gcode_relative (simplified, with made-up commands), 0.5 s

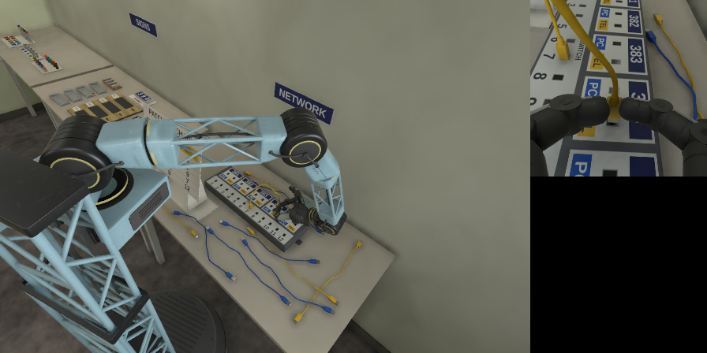R 569 -325 83, 30 84 -45, 95 -33 3, 7, tips 0 -20 157, 30 98 175, 0 10 162, -30 95 176. Base. Camera -250 -558 1050, 68 26 -69, 41 -91 6

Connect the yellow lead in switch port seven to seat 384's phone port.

G91 G1 X1.4 Y2.0 Z-8.3 A-0.7 B-0.2 C0.5 S0.0
